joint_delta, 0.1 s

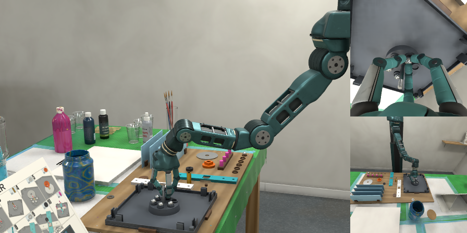R joints -31 40 64 -20 -70 -150, 587 262 70, -1 -1 -100, -100 -3 1, 13, tips 0 -15 152, 12 7 152, -13 7 152. Torso joints 632. Base. Camera 5 1700 753, 34 -90 -25, -94 -35 -3

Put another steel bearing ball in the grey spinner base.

R502496498501510503487t500508496i489492493m511492493 B500500500
